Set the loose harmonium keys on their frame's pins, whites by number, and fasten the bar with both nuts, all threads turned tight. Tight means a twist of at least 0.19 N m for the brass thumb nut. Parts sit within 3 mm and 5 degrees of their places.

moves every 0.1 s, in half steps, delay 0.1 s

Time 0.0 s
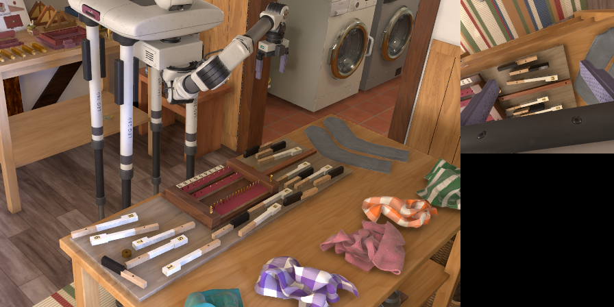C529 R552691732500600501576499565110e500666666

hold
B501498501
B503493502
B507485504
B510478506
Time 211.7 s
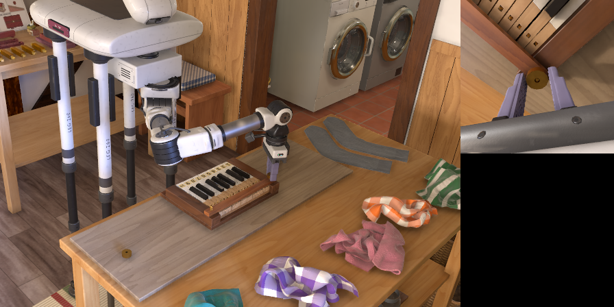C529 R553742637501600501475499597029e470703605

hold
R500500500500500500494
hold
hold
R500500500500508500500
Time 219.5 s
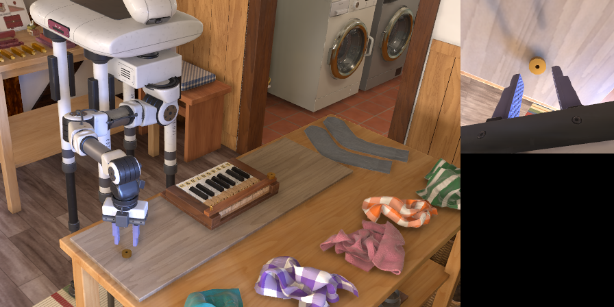C529 R449746546501600500600499492040e401700622

R500514500
R500524500
R500530500
R500534500
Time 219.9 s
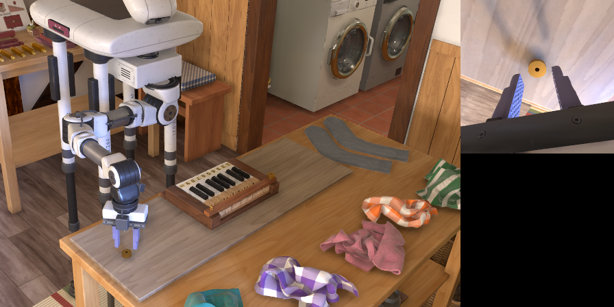C529 R449750546501600500600499492040e401702622

R500532500
R500526500
R500518500
R500510500
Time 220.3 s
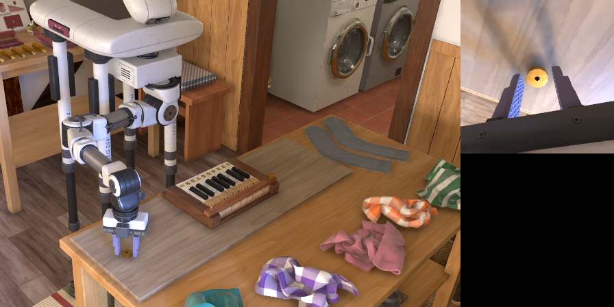C529 R449755546501600500600499492040e400705622

hold
hold
R500500500500500500481
hold
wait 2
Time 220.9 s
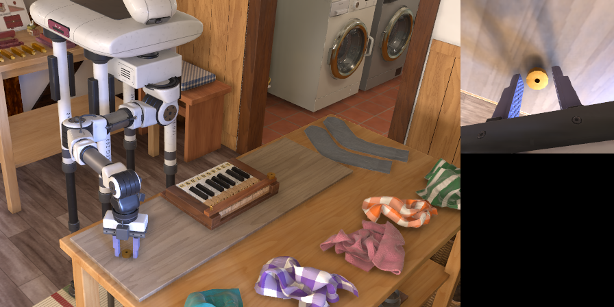C529 R449756546501600500600499492040e400705622

hold
hold
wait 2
R502488503500498500500
R508470507500494500500
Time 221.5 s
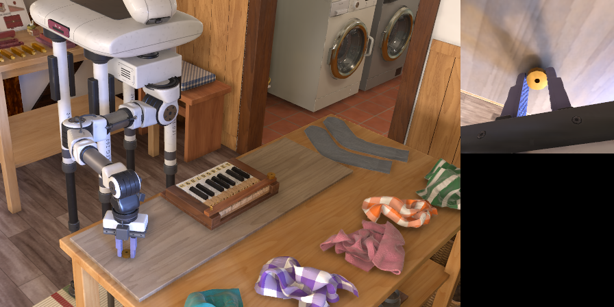C529 R449755546501600500600499493025e400705622

R526440520500484500500
R549416535500472500500
R571412551500458500500
R587426564500446500500
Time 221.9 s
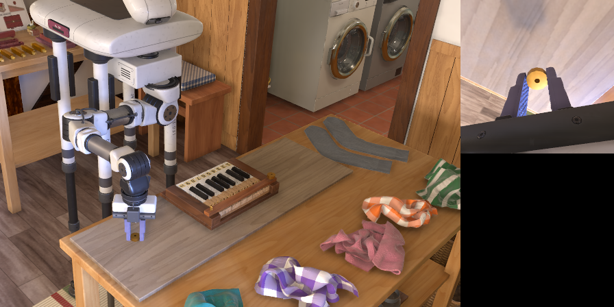C529 R459740553501600500599499513025e402697622

R593456569500442500500
R596482569502442499500
R596498569502440499500
R596500569502440499500
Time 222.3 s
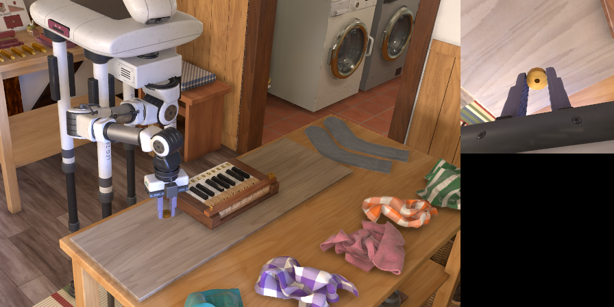C529 R479734568501600500584499554025e406695620

R595500570502442499500
R593502569500442500500
R585504562500448500500
R572508552502456499500
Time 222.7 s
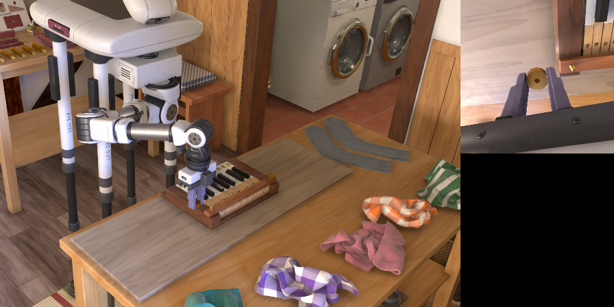C529 R499734583501600500555500584025e416695614

R547512534502472499500
R524514517500486500500
R508510507500494500500
hold
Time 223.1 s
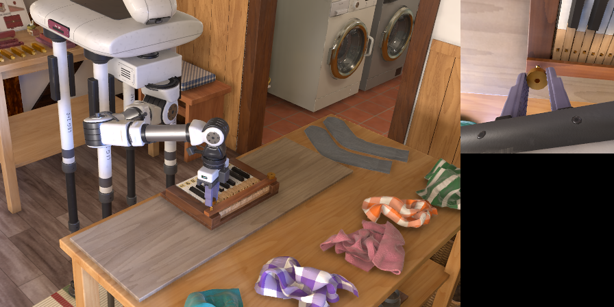C529 R505737588501600500542499591025e420697612

hold
hold
R499502498500492500500
R499506498500486500500
R500508500500488500500
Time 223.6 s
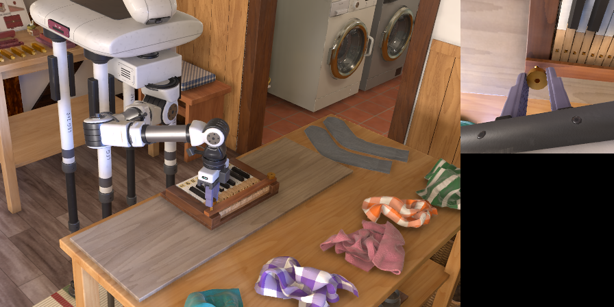C529 R505737588501600500540499592025e420697612

R500508500
R500506500
R500506500
R500506500
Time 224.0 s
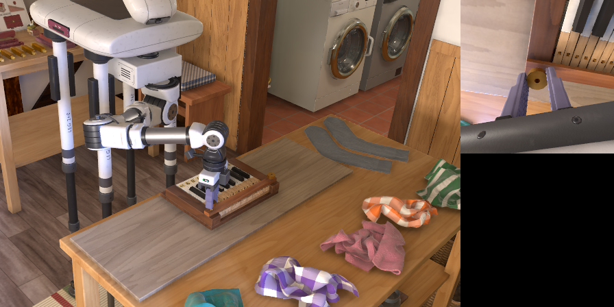C529 R505739588501600500535499594025e419698612

R500506500
hold
hold
hold
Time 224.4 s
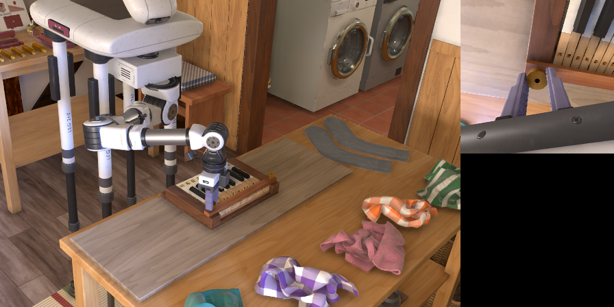C529 R505740588501600500535499594025e419699612

R500504500
R500508500
R500510500
R500508500500508500504
R500504500500548500500
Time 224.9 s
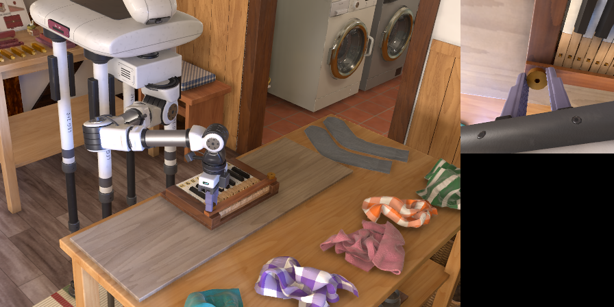C529 R505741588501600500536499593025e419700612

R500504500500590500500
R500504500500612500500
R500504500500616500500
R500504500500616500500
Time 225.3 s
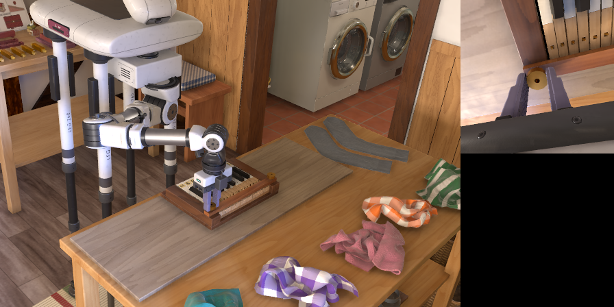C529 R505741588501600500585499553025e419696613

R500504500500618500500
R500504500500618500500
R500504500500616500500
R500504500500616500500
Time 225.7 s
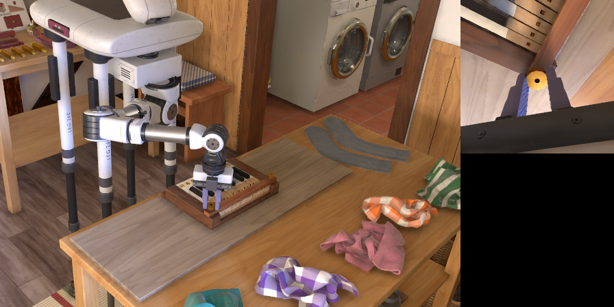C529 R505742588501600500596499471025e419690614

R500504500500618500500e502464512
R500504500500618500500
R500504500500618500500e501484504
R500504500500616500500e500500500
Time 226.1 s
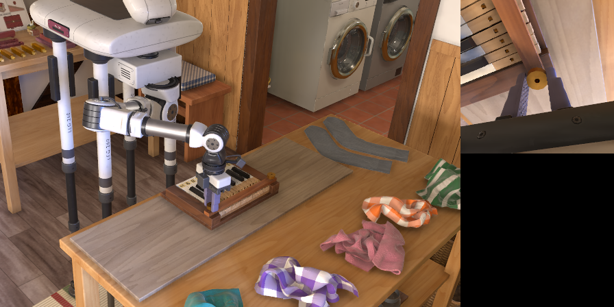C529 R505742588501600500550500414025e419685616

R500504500500616500500e500500500
R500504500500616500500e499506498
R500504500500618500500
R500504500500618500500e499504498
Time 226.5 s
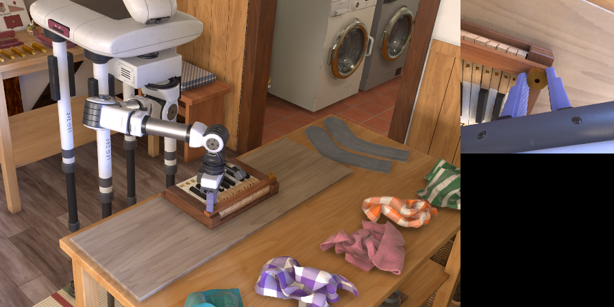C529 R505742588501600500459501409025e419684616

R500504500500616500500e499506498
R500504500500616500500e500494503
R500504500500616500500e499506498
R500504500500616500500
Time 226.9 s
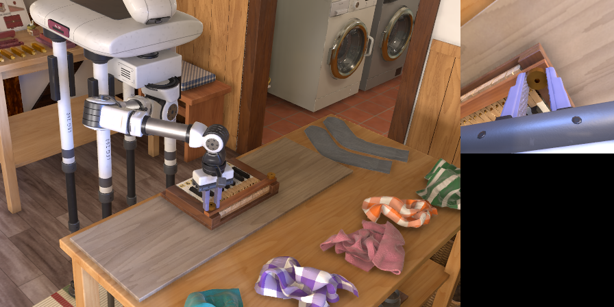C529 R505742588501600500404501472025e419684616

R500504500500616500500e500502500
R499504498500618500500e499506498
R499504498500618500500
R500504500500616500500e499504498
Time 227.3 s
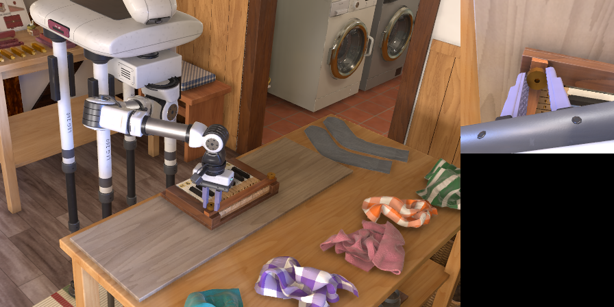C529 R505742588501600500416501554025e419683616

R500504500500616500500
R498504501500616500500e502484506
R497504500500608500500
R497504500500568500500
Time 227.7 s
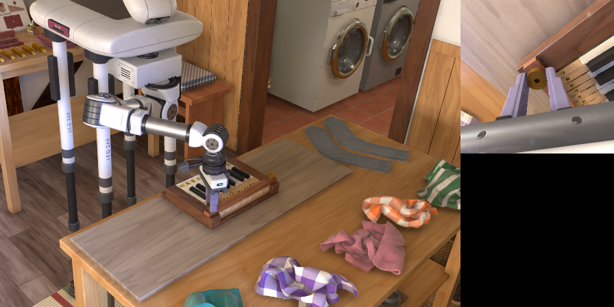C529 R505742588501600500485500599025e419681617

R497502500500526500500
hold
hold
R498504501501500502510
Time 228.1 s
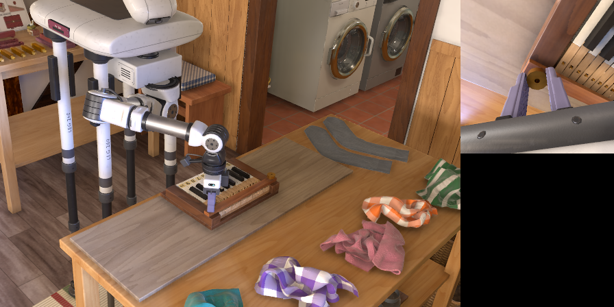C529 R505742588501600500505500600025e419680618

hold
hold
hold
R500500500500492500500
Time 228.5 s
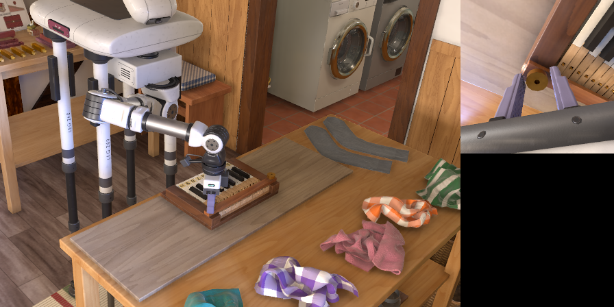C529 R505742588501600501505499600035e420680618

R500498500500452500500
R502498499500410500500
R502498499500390500500
R500500500500386500500e496538488
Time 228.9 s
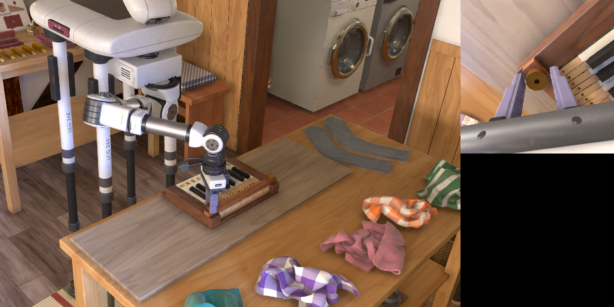C529 R505742588501600500453500588035e419684616

R500500500500384500500
R500500500500384500500
R502500499500384500500
R500502500500386500500
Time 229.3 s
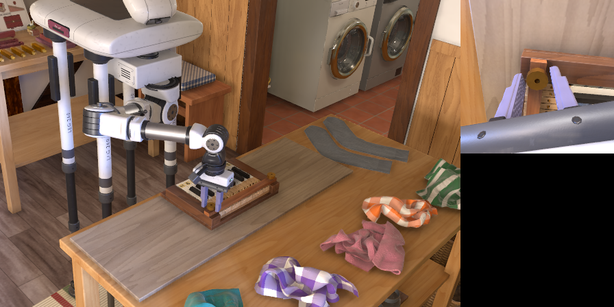C529 R505742588501600500405501533035e419689615

R500500500500386500500
R500500500500384500500e501530492
R501500502500384500500
R500500500500386500500
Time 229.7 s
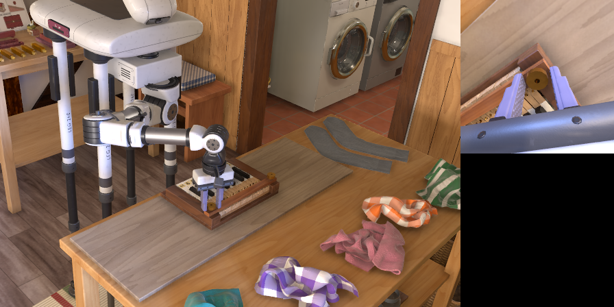C529 R505742588501600500413501450035e419695613

R500500500500386500500
R502500499500384500500e498496501
R500500500500384500500
R498500501500384500500
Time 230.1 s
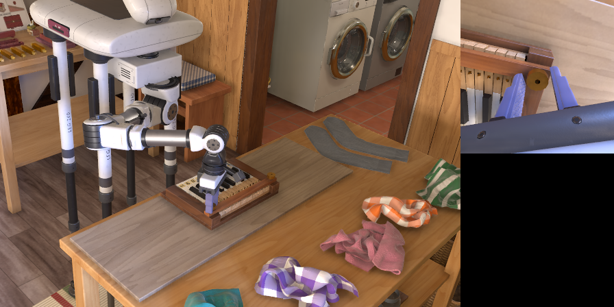C529 R505742588501600500480500402035e419698612

R500502500500384500500e500502500
R500500500500386500500e500486503
R500498500500386500500
R500500500500384500500
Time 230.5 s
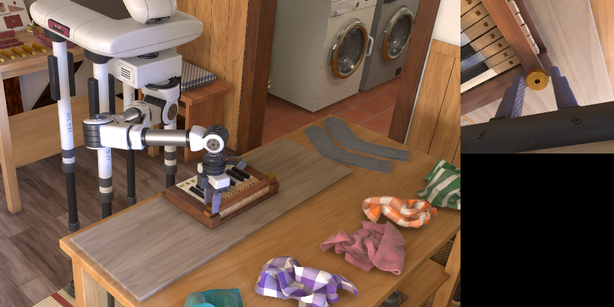C529 R505742588501600500568499427035e419698612

R500502500500384500500e503496500
R500500500500386500500e500486503
R498498501500386500500
R500500500500384500500
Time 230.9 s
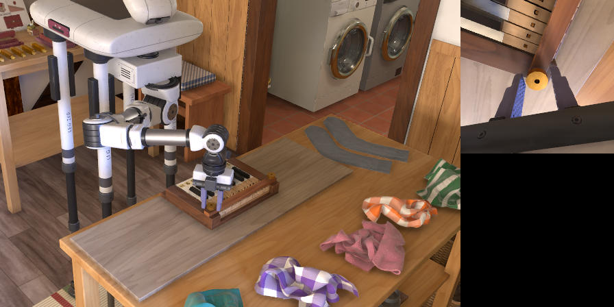C529 R505742588501600500600499503035e419698612

R500502500500384500500e501492502
R500500500501386502500
R499498498500386500500
R500500500500392500494
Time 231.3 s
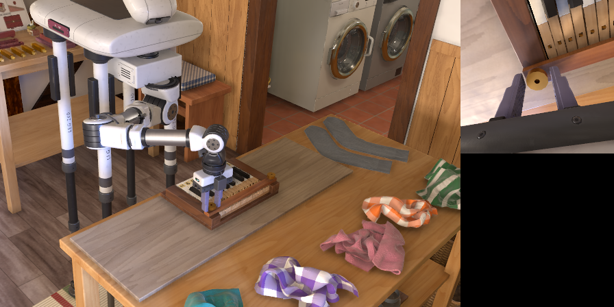C529 R505742588501600501564499577035e419699612

R500502500500432500500
R501500502500474500500
R500500500
R500500500500500500494
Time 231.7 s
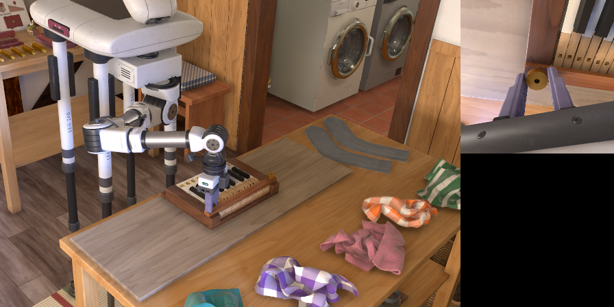C529 R505742588501600500537499593029e419701612

hold
R500500500500508500500
R500500500500548500500
R500502500500590500494e497478505
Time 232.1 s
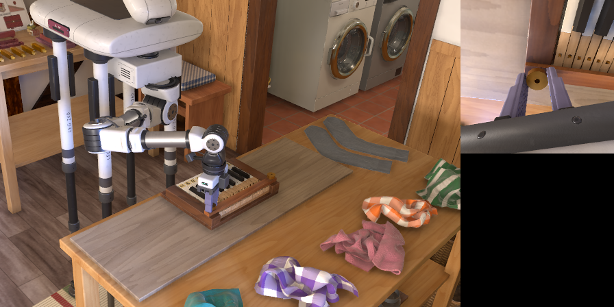C529 R505742588501600500550499586027e419700612

R500502500500612500500
R500502500500616500500
R500502500500616500500
R500502500500616500500
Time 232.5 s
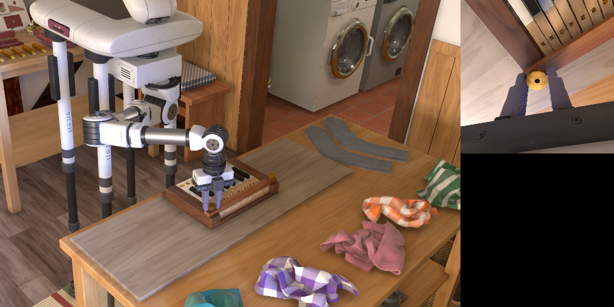C529 R505742588501600500598499521027e419695613

R500502500500616500500
R500502500500614500500
R500502500500614500500e500466510
R500502500500616500500
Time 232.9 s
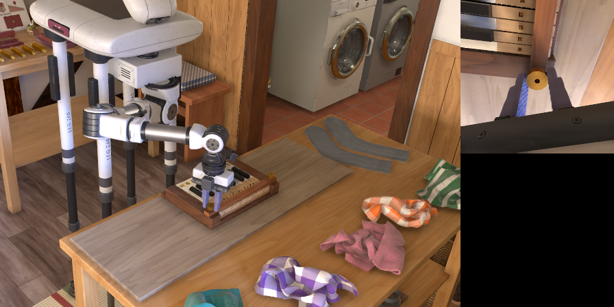C529 R505742588501600500586499449027e419691614

R500502500500616500500
R500502500500616500500e501486504
R500502500500616500500e500500500
R500502500500616500500
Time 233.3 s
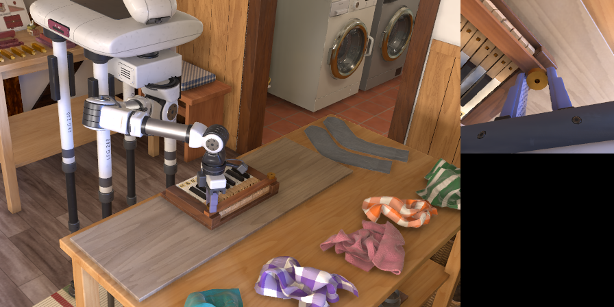C529 R505742588501600500507500400027e419685616

R500502500500616500500e500502500
R500502500500616500500e500502500
R500502500500616500500e500500500
R500502500500616500500e500504497
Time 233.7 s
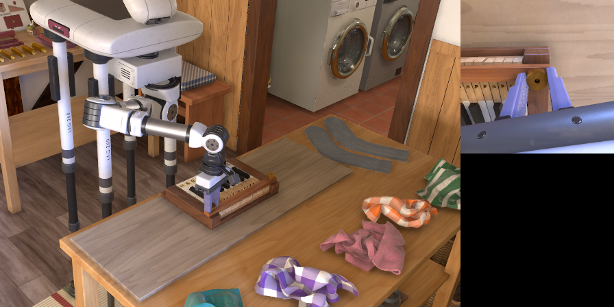C529 R505742588501600500438501422027e419684616

R500502500500616500500
R500502500500616500500e499506498
R500502500500616500500
R500502500500614500500e499508498
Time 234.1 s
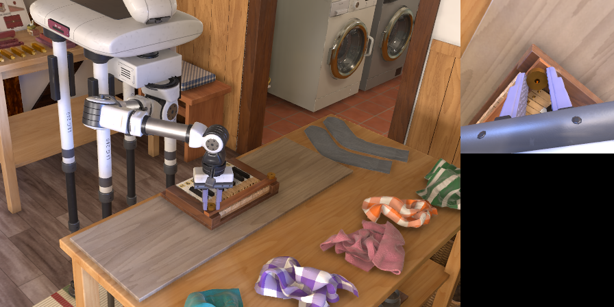C529 R505742588501600500400501507027e419684616

R500502500500614500500e499506498
R500502500500616500500e501496502
R500502500500616500500e499504498
R500502500500616500500e499504498
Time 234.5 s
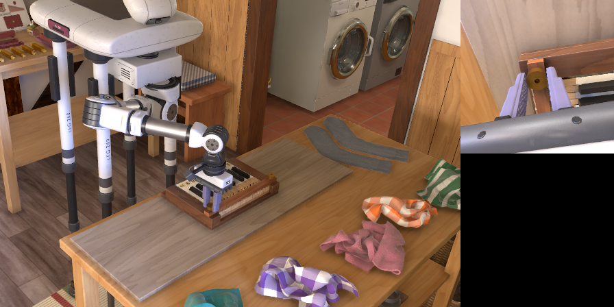C529 R505742588501600500431501572027e419684616

R500502500500616500500
R500502500500608500500
R500502500500568500500
R500500500500526500500
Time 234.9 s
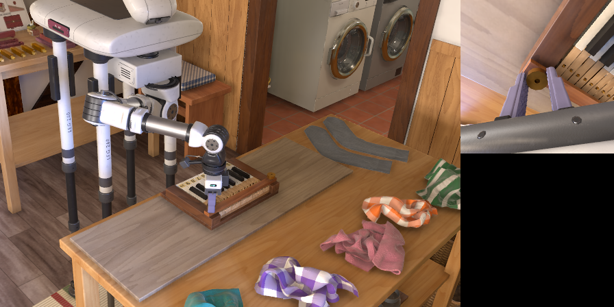C529 R505742588501600500506500600027e420680618

hold
hold
R500500500500500500510
R500500500500500500508
hold
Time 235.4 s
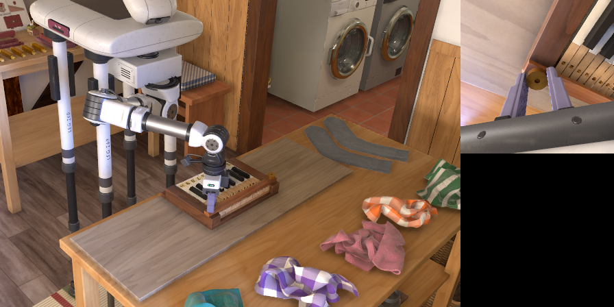C529 R505742588501600500508500600027e420680618

hold
R500500500500492500500
R500500500500452500500
R500500500500410500500
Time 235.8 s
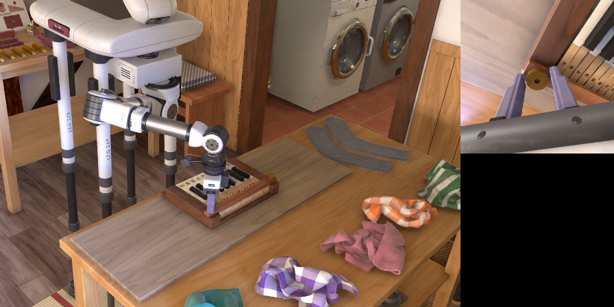C529 R505742588501600500494500600035e419681617

R500500500500388500500
R500500500500384500500e497540487
R500500500500384500500
R500502500500384500500
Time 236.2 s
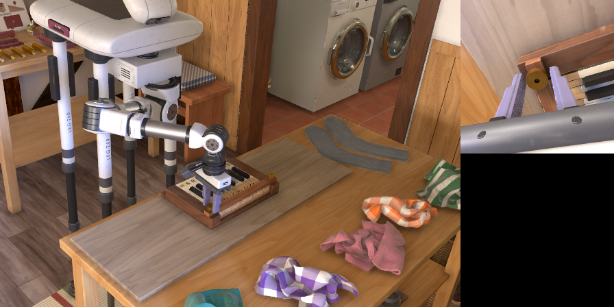C529 R505742588501600501422501562035e419689615

R502500499500384500500
R502500499500384500500
R500500500500384500500
R500500500500384500500
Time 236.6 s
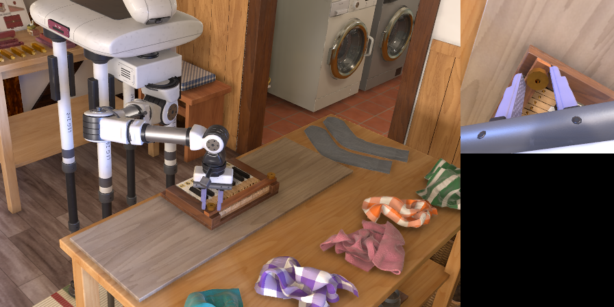C529 R505742588501600501402501482035e419694613

R500500500500384500500e504530492
R500500500500386500500
R500502500500386500500e499510498
R501500502500384500500e497492502
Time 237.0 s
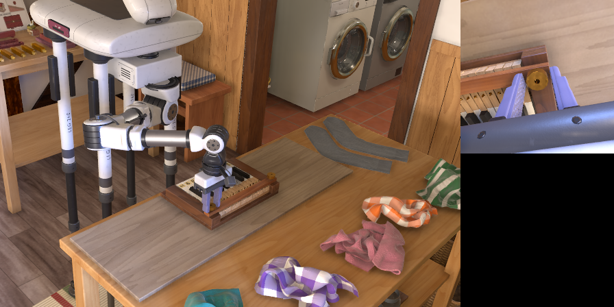C529 R505742588501600501449501414035e419699612

R500500500500384500500
R500500500500384500500
R500500500500384500500e502504499
R500500500500384500500e500486503
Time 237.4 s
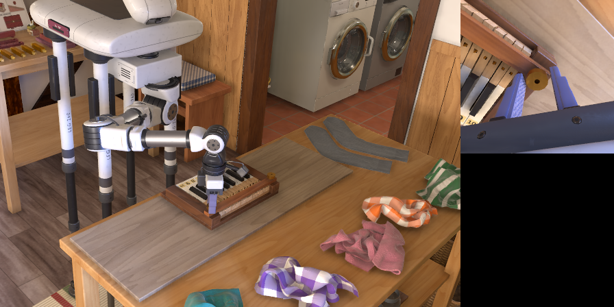C529 R505742588501600500531500405035e419699612

R498500501500384500500
R500500500500384500500
R500500500502384499500e498498501
R500500500500384500500e500486503
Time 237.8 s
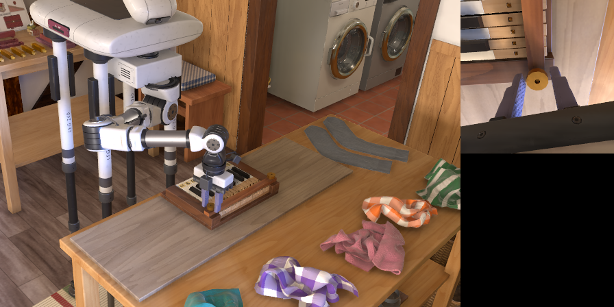C529 R505742588501600501592499461035e419699612

R498500501500384500500
R500500500500384500500
R500500497500384500500e501492502
R500500500500384500500
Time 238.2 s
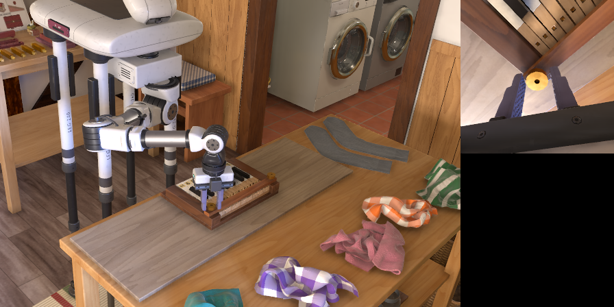C529 R505742588501600500594499535035e419700612

R498500501500386500500
R500500500500392500494
R500500500500432500500
R500500500500474500500
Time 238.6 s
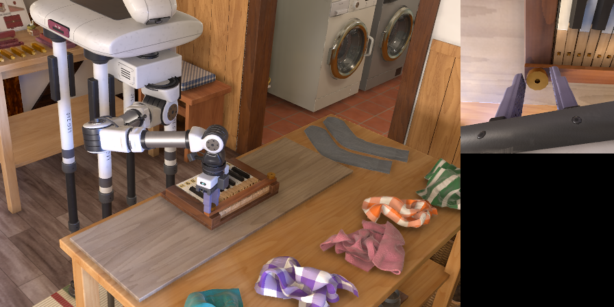C529 R505742588501600501539499592035e419701612

hold
hold
hold
R500500500500500500494
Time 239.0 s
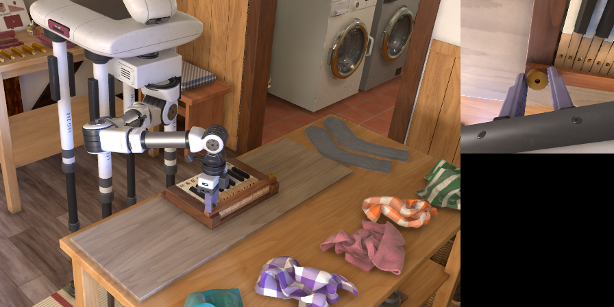C529 R505742588501600500537499593029e419701612

hold
R500500500500508500500
R500500500500548500500
R500502500500590500494e497476505
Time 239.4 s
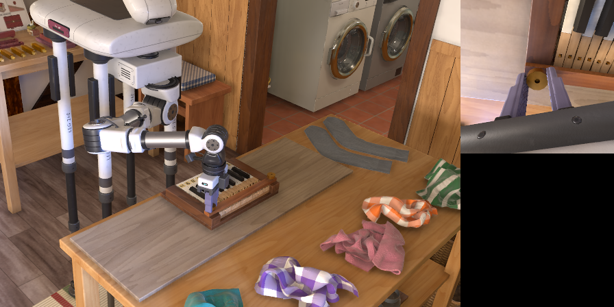C529 R505742588501600500543499590026e419701612

R500502500500612500500
R500502500500616500504
R500502500500616500500
R500502500500616500500
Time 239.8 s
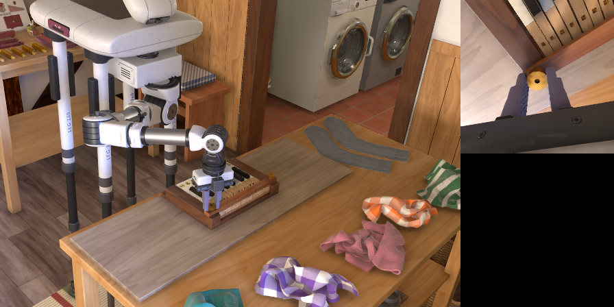C529 R505742588501600500598499521025e419695613

R500502500500616500500
R500502500500616500500
R500502500500616500500
R500502500500614500500
